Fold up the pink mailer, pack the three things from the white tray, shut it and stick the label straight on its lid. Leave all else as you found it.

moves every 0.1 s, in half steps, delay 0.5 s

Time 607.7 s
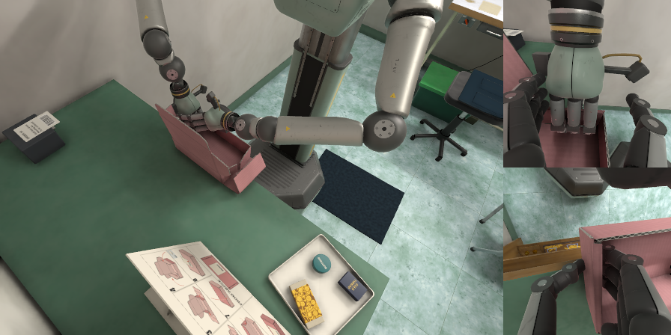C557 R463692415518597486576477439003t500490642i523511645m500511646r477510645e429592489 L468673418427535559563500578120t500570645i523432646m500432647r477432647e590620357

Ri500495498m500497499r500495498 L504526498506496492500
Rt500501500i500496498 L506526498506498492500
Rt500500501r500496498 L506526498
L506526498i500500499r500499500
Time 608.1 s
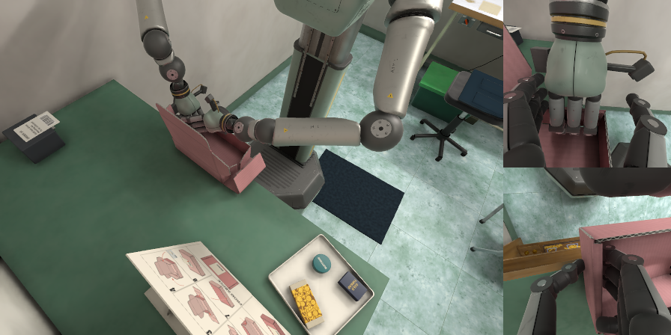C557 R463692415518597486576477439004t500489643i523511645m500511646r477511645e429592489 L467675419427534560563497578120t500570645i523431646m500432647r477432647e589621358

hold
Rm500497499
Ri500496499
Rr500496499 Lr500497500
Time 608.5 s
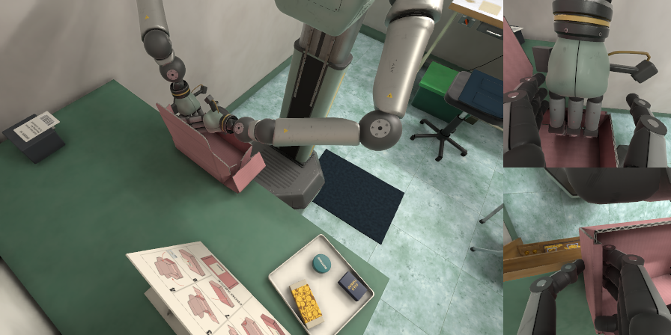C557 R463692415518597486576477439005t500489642i523512645m500512646r477511645e429592489 L467675418426533559561497579120t500570645i523432647m500432647r477433647e589622359

Ri500498499m500499499r500498499 Li500499500
Ri500500499m500500501r500501500
Rt500499500i500501500m500501500 Lr500496499
Ri500501500m500501500r500501500
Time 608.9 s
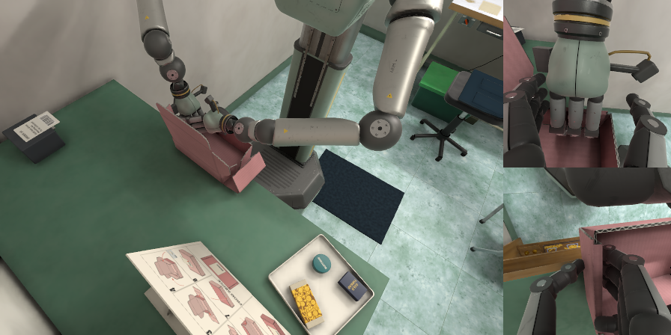C557 R463692415518597486576477439006t500488643i523512645m500511646r477511645e429592489 L467675418426533558561498579120t500570645i523432646m500432647r477434647e589622359

Rt500498500i500501500r500501500 Li500499500
Rt500498500i500501500m500502500r500501500 Lr500496499
Rt500495500i500504500m500504500r500504500
Rt500495500i500504500m500504500 Lr500495499
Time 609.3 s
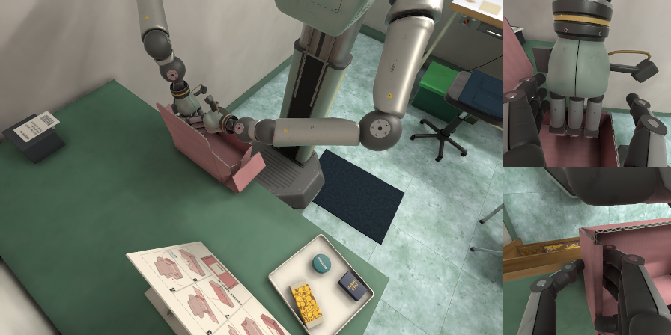C557 R463692416518597486576477439007t500488643i523513645m500512646r477512645e429592489 L467675418426533558561498579120t500570645i523432647m500432647r477433647e589622359

Ri500503500m500504500
Rt500496501i500503501m500504500r500503501
Rr500503501
Rt500497502i500502501 Lr500498499
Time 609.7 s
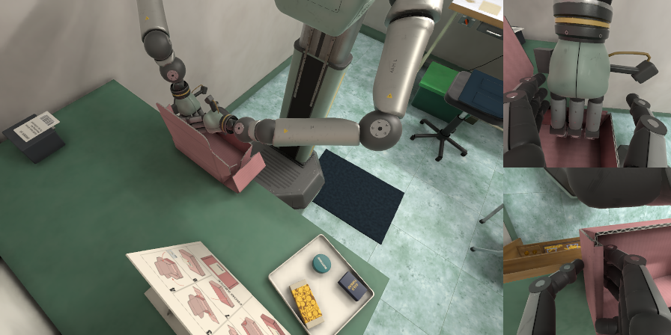C557 R463693416519597486576477439011t500486643i523514645m500514646r477514645e429592489 L467675418426533558561498579120t500570645i523432647m500432647r477433647e589622359

hold
Rt500498501i500501500r500501500
Ri500501500r500501500 Lr500499500
hold
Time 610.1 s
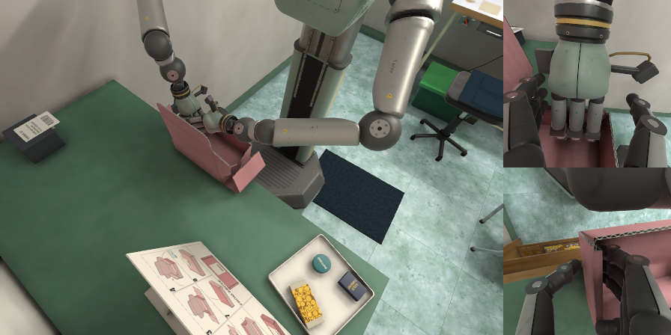C557 R463693416519597486576477439019t500481643i523518646m500518646r477517646e429592489 L467675418426533558561498579120t500570645i523432647m500432647r477431646e589622359

hold
Lr500500501
hold
R498500500
Lr500501500
hold
Lr500501500
hold
Lr500501501
L510516500506502492500
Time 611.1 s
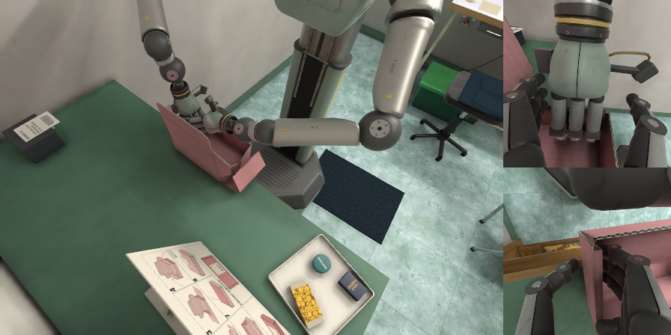C557 R463693416519597486576477439023t500479645i523520646m500520646r477520646e429592489 L467675418426533558561498579120t500570645i523432647m500432647r477431646e589622359

L514506500502502494500r500502501
L520490496498502496500
L524474489498504500500
L524468487498504502500r500502501
L520476490r500501500
L512488494r500499500
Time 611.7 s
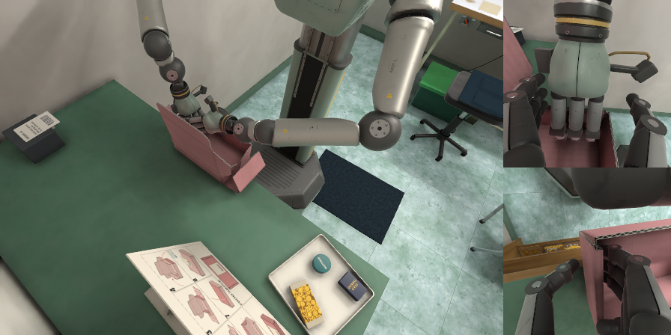C557 R463693416519597486576477439023t500479645i523520646m500520646r477520646e429592489 L467675418426533559562498579120t500570645i523432647m500432647r477431646e589622359

hold
hold
hold
hold
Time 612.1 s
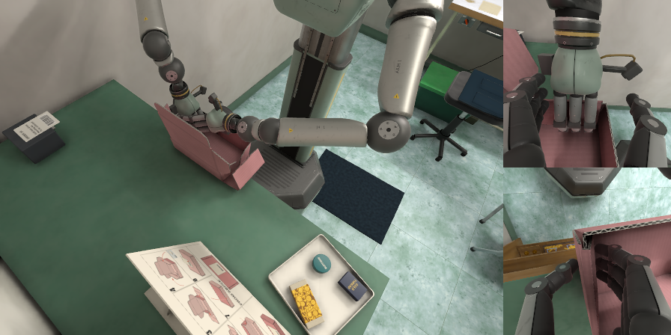C557 R462693416519597486576477439024t500478645i523520646m500520646r477520646e429592490 L471671416427535559564501577120t500570645i523432647m500432647r477433647e594618355

hold
R500498502i500497500m500497500
R498498502500498500500i500496500m500496500
R496494504i500495500 L496502504500498500500e492498500
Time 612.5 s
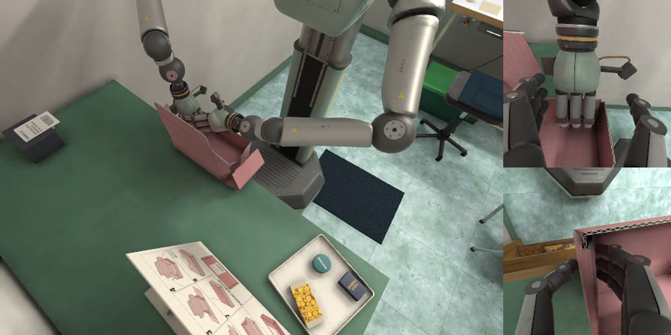C557 R463693416519597486576477439024t500478645i523520646m500520646r477520646e429592490 L472670415428535560564501577120t500570645i523432647m500432647r477432647e594618355

R496492504t500505499i500499500m500499500r500498500 L492504508
R498492504t500516494i500494498m500495498r500493498 L484510514502496500500
R498496502500498500500t500525489i500490496m500490496r500488496 L480514518502494500500
R500498502t500526488i500487495m500487495r500487495 L482510516
Ri500486495m500486495r500487496 L488506510500498500500
Rt500515493i500487495m500488496r500490497 L496502506r500501500
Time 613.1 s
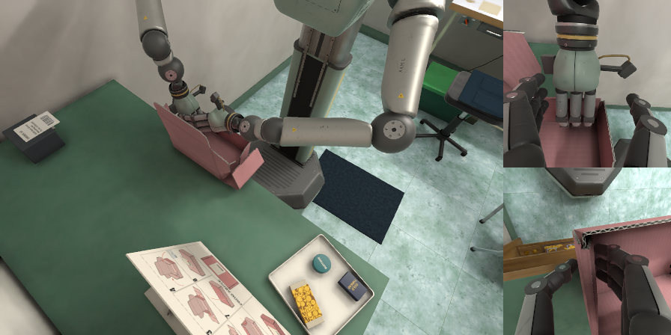C557 R462692416519597486577477440023t500477645i523518647m500518647r477520646e428592490 L471670415427535559563501577120t500570645i523432647m500432647r477432647e593618355

Rt500516493
L502500502r500502500
hold
Rt500518491
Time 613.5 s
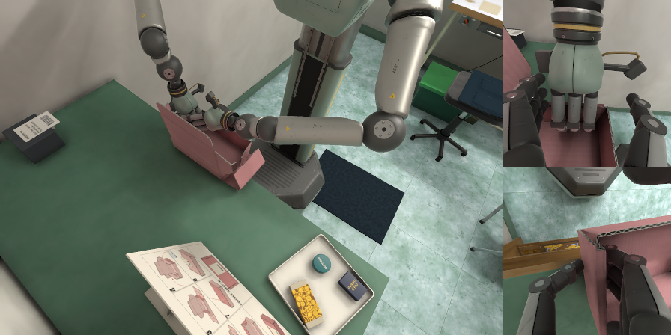C557 R461692417519597486577476441004t500490641i523513645m500512644r477512644e428591491 L467673419426534557561500579120t500570645i523432647m500432647r477431647e590621358

hold
R502496500 Lr500503501
R504496500 L502500502
hold
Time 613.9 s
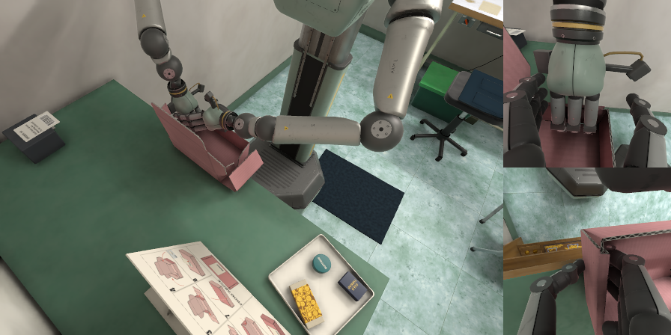C557 R461692417519597486577477441004t500489642i523511645m500511644r477511644e428591491 L466673419425534557561500580120t500570645i523432647m500432647r477431646e589621358

hold
Lr500504501
hold
R502498500t500513494i500489497m500491497r500493498 L502498504
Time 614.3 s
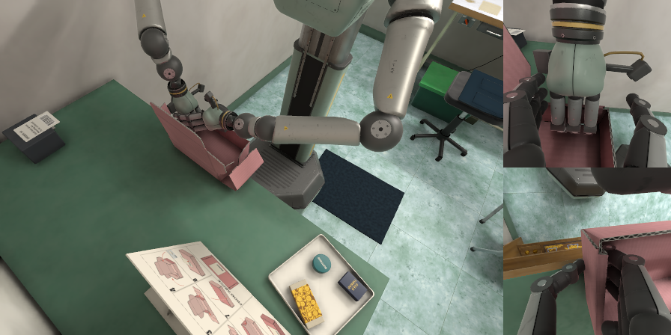C557 R461692417519597486577477441004t500489642i523511645m500511645r477511644e428591491 L466673419425534557561500580120t500570645i523432647m500432647r477431646e589621358

R502502500t500510496i500491497m500493498r500495499 L502500506
R502506500t500508497i500492497m500494498r500497499 L500502506r500504501
R502508500t500507498i500493498m500496499r500498500 L500506506
R502506502t500506498i500495498 L500506502r500501501
Rt500505499i500496499m500496499r500497499 L502504502r500498500
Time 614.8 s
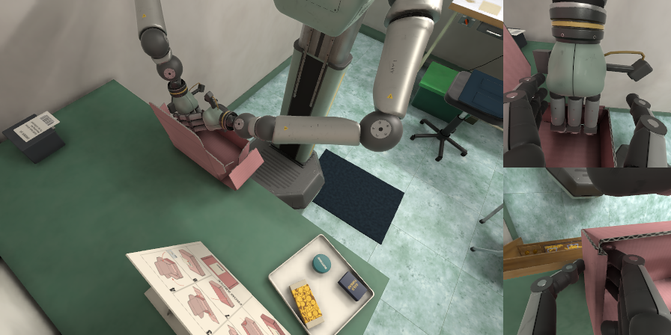C557 R461692417519597486577476441004t500489642i523511645m500511645r477511644e428591491 L466673419425534557561500580120t500570645i523432647m500432647r477431646e589621358

Rt500504498 L502502502
Rt500505498i500495498m500495498 Lr500497499
Rr500496499 Lr500497499
Rt500505499 Lr500497499
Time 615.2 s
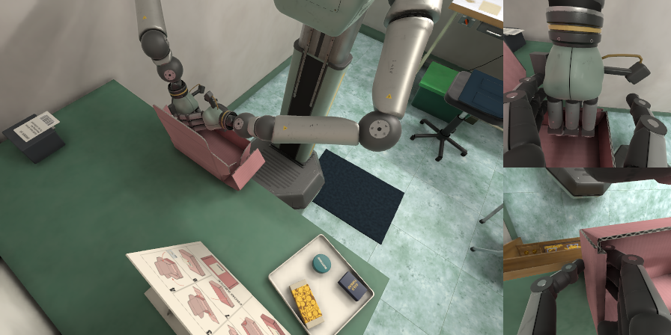C557 R461693416519597486577476441005t500488643i523511645m500511645r477512646e429592490 L466674420425534557561500579120t500570645i523432647m500432647r477434647e589622359

L502500500r500497499
Rt500504499m500496499r500497499 Lr500496499
L502498498
Ri500496499 L504496496
Rt500503499 L506494492r500496499
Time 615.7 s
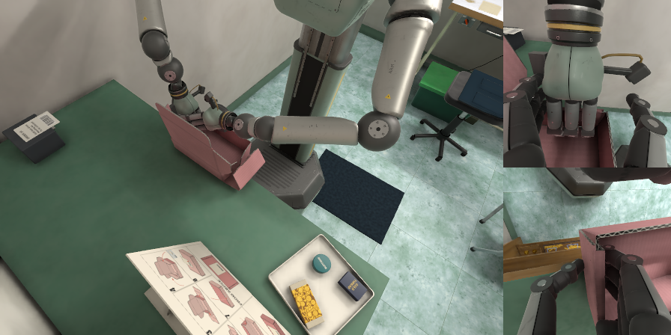C557 R461693416519597486577476441006t500488644i523511646m500511646r477511646e429592490 L466675420425534557561500579120t500570645i523432647m500432647r477434647e589622359

L504500492502498500500
R502500500r500498499 L504510496504498498500r500497499
Rm500497498 L502518500506498496500
R502500500 L502526500508496492500
L504532498508496490500r500499499
L504534496510496490500
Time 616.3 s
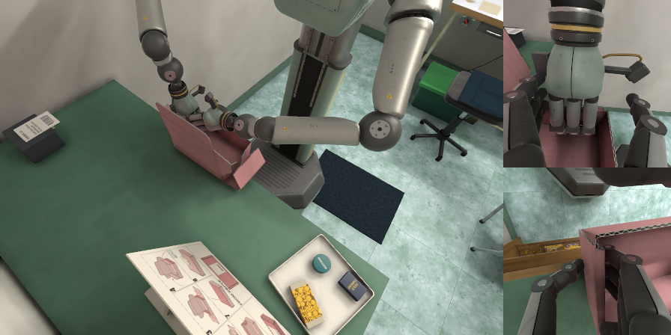C557 R461693416519597486577477441006t500488644i523511646m500511646r477512646e429592490 L467675419425534557560499580120t500570645i523432647m500432647r477431647e589622359

L504536496510498488500
Lr500499500
hold
Lr500498501
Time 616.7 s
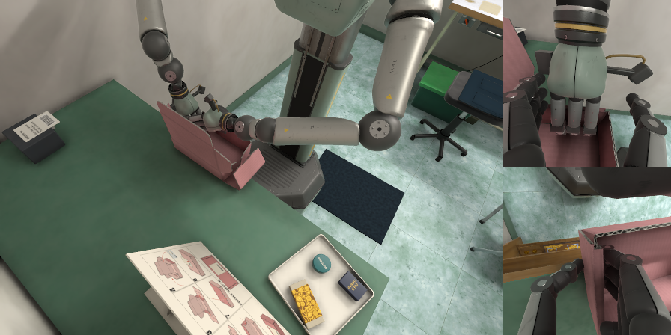C557 R461694417519597486577477441006t500487644i523510646m500511646r477512646e429592490 L466675419424532556559498581120t500570645i523432647m500432647r477431646e589623360

hold
Rt500501500i500498499m500499500r500499500
Rt500501500i500501500m500501500r500500501
Rt500499500r500501500 Lr500497500
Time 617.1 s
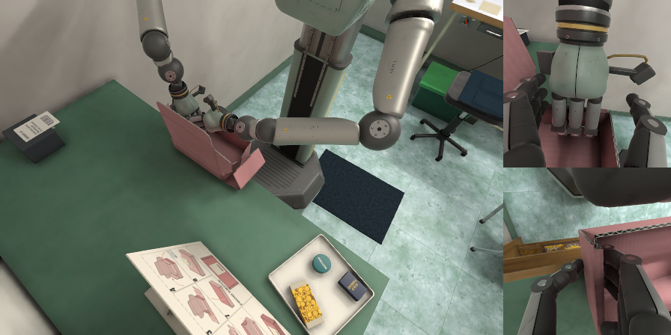C557 R461694416519597486577477441006t500487644i523510646m500511645r477512646e429593490 L466675419423532555558499581120t500570645i523432647m500432647r477432646e590624360

Ri500501500m500501500
Rt500499500i500501500m500501500r500501500
Rt500498500i500501500m500501500r500502500 Lr500496500
Rt500495500i500504500m500504500r500505500 Lr500496499
Rt500495500r500504500
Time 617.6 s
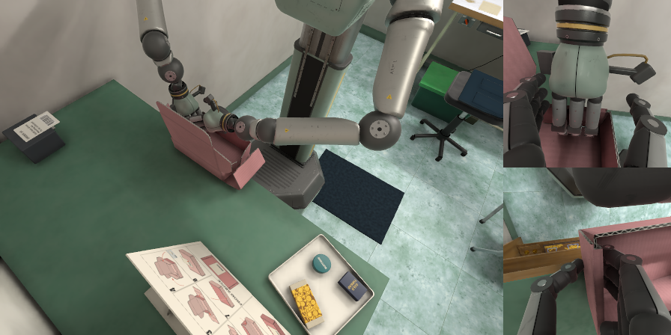C557 R461694416519597486577477441007t500487644i523511646m500512646r477512646e429593490 L466675419423532555558499581120t500570645i523432647m500432647r477433647e590624360

hold
R498500500i500504500m500502500r500502500
Rm500502500
Rt500499500r500502500
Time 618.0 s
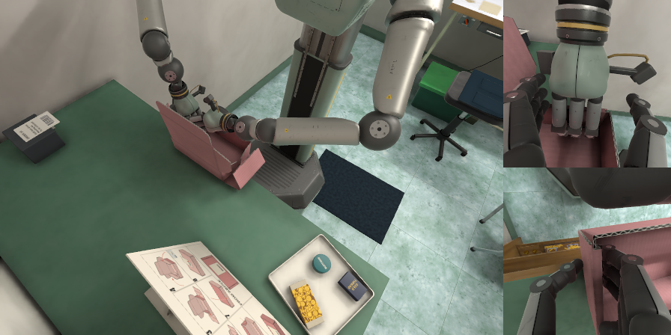C557 R462694416519597486577477441010t500485644i523512646m500513646r477514646e429593490 L466675419423532555558499581120t500570645i523432647m500432647r477433647e590624360

Rm500502500
Ri500501500m500501500
Rm500501500 Lr500496499
Rm500501500
Rm500501500
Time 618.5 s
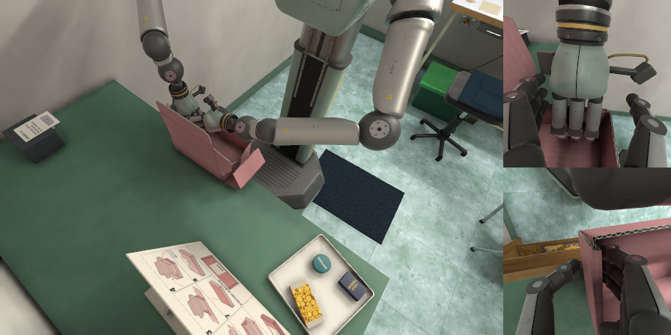C557 R462694417519597486577477441019t500481644i523518646m500517646r477518646e429593490 L466675419423531555558499581120t500570645i523432647m500432647r477432647e590624360

Rm500500501
L508534498512500488500
L510532498514502496500e498508506
L512526496516502502500r500496499
L512516496516502506500
L510502498514502504500
Rt500499501 L508486498
L506476498
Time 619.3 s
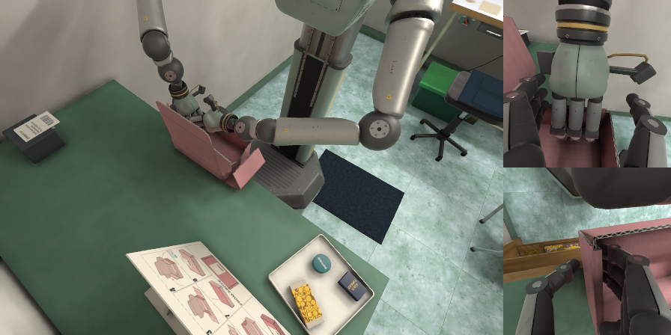C557 R462694417519597486577477441021t500480644i523519647m500519647r477519646e429593490 L466675419423530556558500581120t500570645i523432647m500432647r477432647e590624360

L506476498r500500499
L506486500r500503501
hold
hold
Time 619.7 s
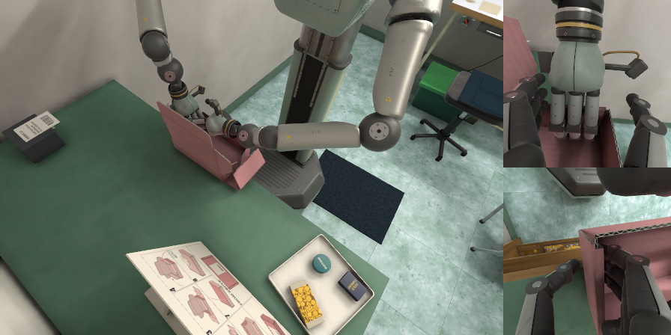C557 R461694416519597486577476441021t500480644i523519647m500519647r477519646e429593490 L467675418422521559560500580120t500570645i523432647m500432647r477430646e592626361

L502500500
hold
Rt500504500i500497500m500496500r500497500 L508496498t500496500i500503500m500504500r500503500
Rt500506500i500495500m500495500r500496500 L514492496t500493500i500507500m500507500r500507500
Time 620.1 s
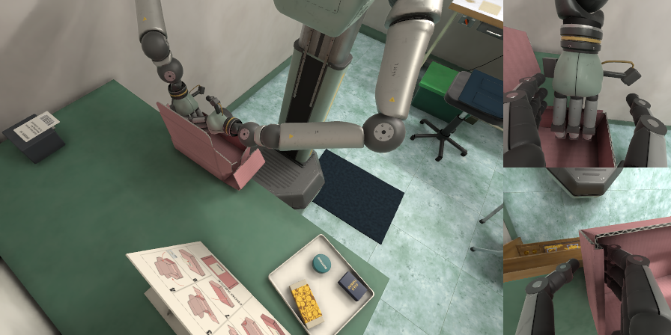C557 R461694416519597486577476441022t500479645i523519647m500519647r477519646e429593490 L468672418422521559560497580120t500570645i523432647m500432647r477430646e594625360

Rm500494500 L528486487t500490500i500510500m500510500r500510500
Rt500506500i500495500m500494500r500496500 L545478475496502502500t500490500i500511500m500511500r500511500
Rt500506500i500495500m500494500r500496500 L561474459482510508500t500492500i500511500m500511500r500511500e545456463
Rt500506499i500495500m500494499r500496500 L573478442464520517500t500494500i500511500m500512500r500511500e545434451
Rt500501499i500495500m500499499r500496500 L578484432450526521500t500494500i500512500m500512500r500511500e547424451
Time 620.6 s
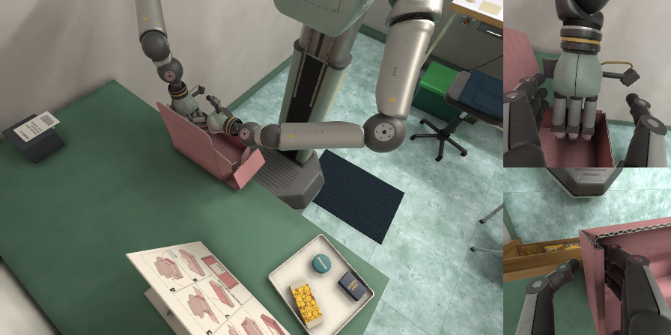C557 R461694416519597486577476441019t500480645i523518647m500517647r477518646e429593490 L469671417422521559560496580116t500568645i523433647m500434647r477433647e595624360

Ri500495500r500496500 L580486428445528523500t500494500i500512500m500512500r500511500e549422459
Rt500502499i500499499m500499499r500501500 L580488428445528525500t500492500i500512500m500512500r500512500e549424467
Rt500507498i500499499m500496499r500500499 L582494426445526527500t500491500i500512500m500512500r500512500e549430475
Rt500511497i500498499m500495499r500498499 L584498426445526531500t500490500i500512500m500512500r500512500
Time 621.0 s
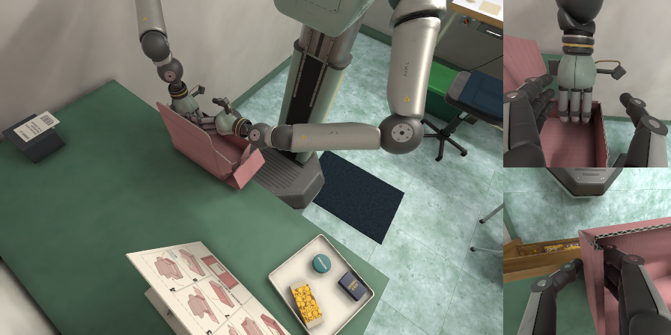C557 R461694416519597486577476441008t500486646i523512647m500512647r477513646e429593490 L479667411424523561564507577093t500558645i523446647m500447647r477446647e605615352

Rt500512495i500496498m500494498r500496498 L584500426445526533500t500490500i500512500m500512500r500512500
Rt500511496i500495498 L582506428445526533500t500490500i500512500m500512500r500512500
Rt500510496i500494498m500493498r500495499 L578514432447524535500t500491500i500505500m500505500r500511500
L569530442455520537500t500490500i500506500m500505500r500506500
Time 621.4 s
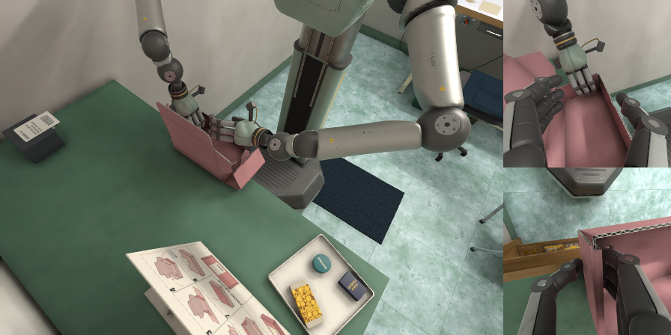C557 R461694416519597486577476441008t500485645i523510647m500511646r477512647e429593490 L497664395431536563572546552073t500552645i523460647m500461647r477459647e617599345

L553552459463516535500t500489500i500504500m500503500r500504500
L537564471471514533500t500488500
L528566481479512531500t500497500i500501500m500501500
L518566490487508528500t500496498i500503499m500503499r500503499e476538505
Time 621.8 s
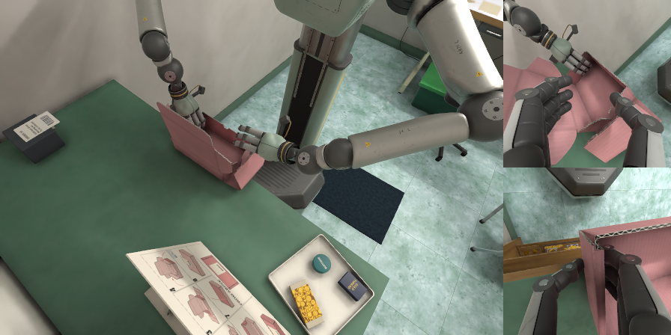C557 R461694416519597486577477441005t500488645i523510647m500511647r477512646e429593490 L515666379433545559562577513049t500541645i523473647m500474647r477473647e631589345

L506558498494504520500t500497499i500501500m500501500r500500499e470542505
L500548502498502514500t500494500r500499500
L496542506502500510500t500496500i500501500m500501500r500501500
L494530506504500508500t500494498i500503499m500503499r500503499
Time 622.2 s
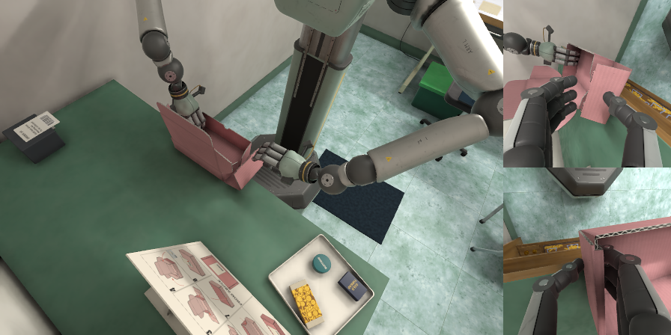C557 R462694416519597486577477441005t500488645i523510647m500510647r477511647e429593490 L525675371429543556543589487037t500532646i523477647m500477647r477477647e634591347

L496520506t500499500i500499500m500499500r500500501
L498510504502500502500t500499500r500499500
Lt500500501
Lr500499500
